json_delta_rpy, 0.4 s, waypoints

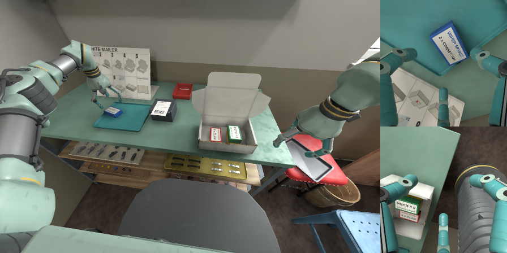R 397 -299 149, 14 0 -99, -96 26 -14, 89, tips 0 -52 147, 45 26 146, -45 26 147. L 629 510 93, 12 6 -99, -94 33 -10, 91, tips 0 54 147, 46 -27 146, -47 -27 147. Base. Head 7 46. Camera 105 10 490, 69 8 -72, 12 -99 0

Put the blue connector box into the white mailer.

{"right": {"position": {"x": -0.1, "y": 0.0, "z": 0.1}, "grip": 0.63, "thumb": {"thumb_x": 0.0, "thumb_y": -0.2, "thumb_z": 0.0}, "index": {"index_x": 0.1, "index_y": 0.6, "index_z": 0.0}, "middle": {"middle_x": -0.1, "middle_y": 0.7, "middle_z": 0.0}}, "left": {"position": {"x": 3.4, "y": 1.9, "z": -63.7}, "rotation": {"roll": 0.0, "pitch": 0.1, "yaw": 0.5}, "grip": 0.65, "thumb": {"thumb_x": 0.0, "thumb_y": -0.5, "thumb_z": 0.0}, "index": {"index_x": 0.3, "index_y": -0.2, "index_z": 0.0}, "middle": {"middle_x": -0.2, "middle_y": -0.2, "middle_z": 0.0}}, "base": {"forward": 0.1, "left": 0.1, "turn_left": 0.0}}
